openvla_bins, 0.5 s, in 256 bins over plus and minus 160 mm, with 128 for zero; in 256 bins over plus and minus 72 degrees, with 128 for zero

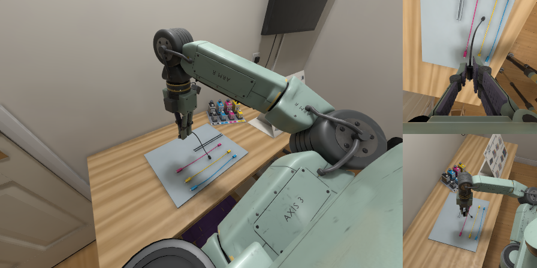R -61 -9 462, 0 76 66, 80 40 -45, 11. Base. Head -32 41. Camera 526, 0 -75 -66

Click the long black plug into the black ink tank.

147 80 159 129 100 104 15 128 128 128 128 128
